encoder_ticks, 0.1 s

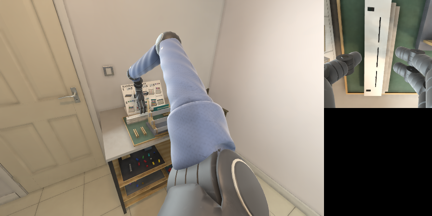R joints -48 130 1 68 -49 44 -43, 723 -863 99, -5 3 -100, -82 57 6, 57, tips 0 -40 177, 15 39 178, -15 40 178. Torso joints 610. Base. Head -62 28. Camera 99 -90 653, 41 -77 -48, -88 -47 0
1504,3532,2065,2823,1490,2553,1564,57,0,-40,177,15,39,178,-15,40,178,610,0,0,2048,1342,2371

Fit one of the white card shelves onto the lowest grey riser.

1484,3533,2087,2825,1504,2539,1585,58,0,-41,176,15,39,178,-15,39,178,610,0,0,2048,1343,2371
